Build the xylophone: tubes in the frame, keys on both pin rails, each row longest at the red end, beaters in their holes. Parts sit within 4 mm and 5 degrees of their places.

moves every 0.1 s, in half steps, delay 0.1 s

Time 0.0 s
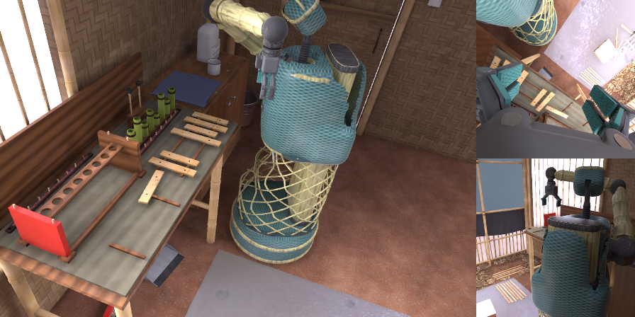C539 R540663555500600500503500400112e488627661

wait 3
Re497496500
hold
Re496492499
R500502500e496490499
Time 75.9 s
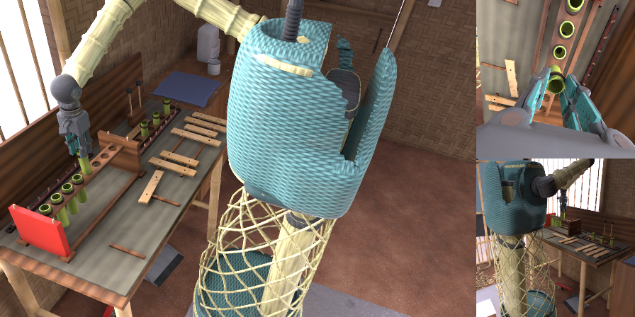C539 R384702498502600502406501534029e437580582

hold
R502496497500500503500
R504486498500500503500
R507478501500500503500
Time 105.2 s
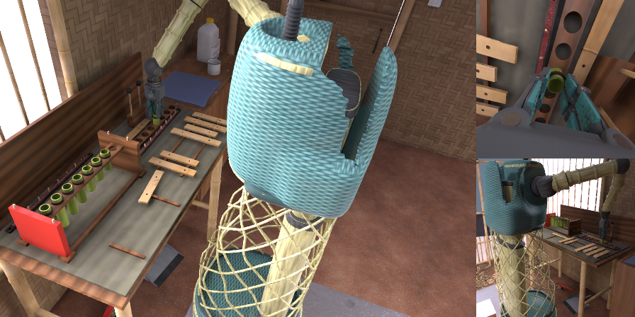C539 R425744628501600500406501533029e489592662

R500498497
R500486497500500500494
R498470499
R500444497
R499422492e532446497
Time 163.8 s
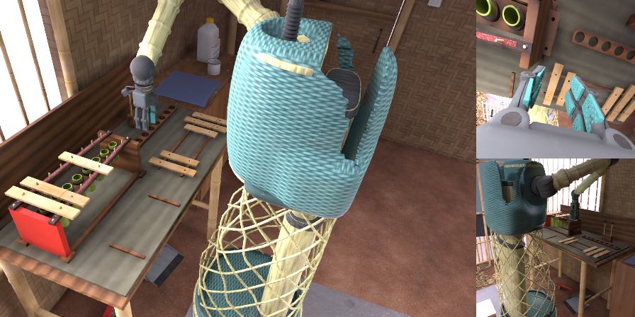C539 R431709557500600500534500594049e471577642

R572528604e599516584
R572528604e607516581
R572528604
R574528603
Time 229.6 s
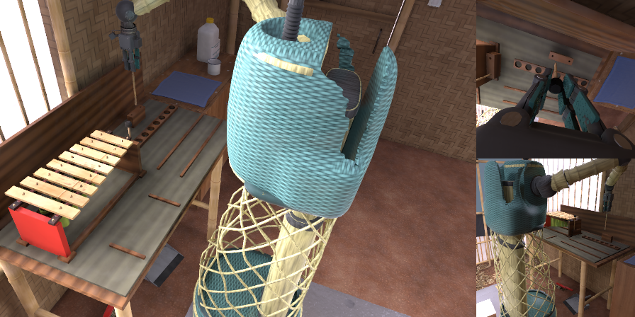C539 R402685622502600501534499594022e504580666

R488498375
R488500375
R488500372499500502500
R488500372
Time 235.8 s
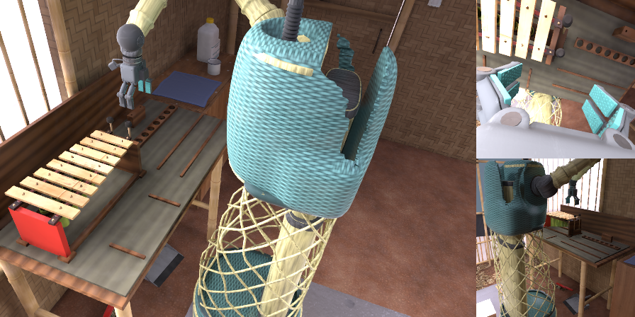C539 R424676544501600501534499594112e476557631

hold
hold
hold
hold
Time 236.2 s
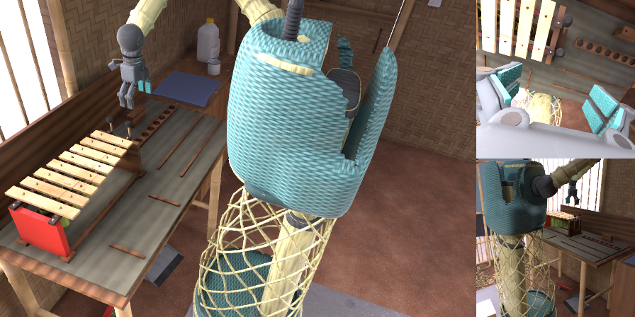C539 R424676544501600501534499594112e476557631

done
